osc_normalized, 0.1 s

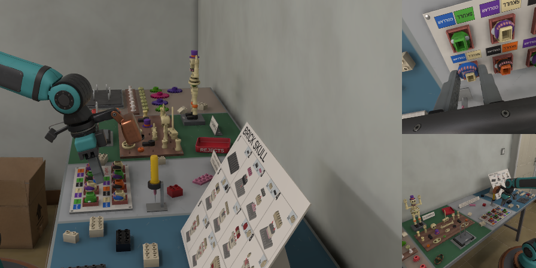R 432 -63 79, 25 2 -97, -8 100 0, 28. Base. Camera 591 -1406 641, 7 94 -32, 100 -7 0

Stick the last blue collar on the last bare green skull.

[-0.024, -0.007, -0.024, 0.000, 0.007, 0.009, 0.54, 0.000, 0.000, 0.000]
